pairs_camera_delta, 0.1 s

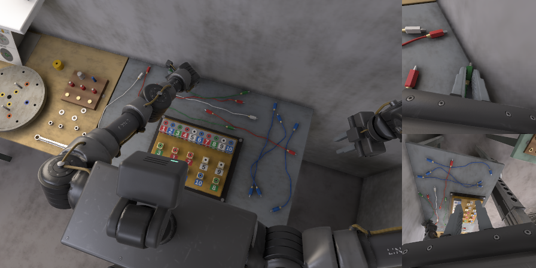R 404 32 845, -27 32 91, 11 95 -30, 26. L -136 -294 1382, -40 -37 84, 82 -56 14, 13. Base. Camera 1238, -4 -30 -95

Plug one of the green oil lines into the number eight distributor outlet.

R: position x=+0 y=-1 z=+0 rotation rx=+0.1 ry=+0.0 rz=+0.0 | L: position x=+0 y=-1 z=-7 rotation rx=-0.2 ry=+0.0 rz=+0.0 grip=-13 | base forward=+0 left=+0 turn_left=+0.0
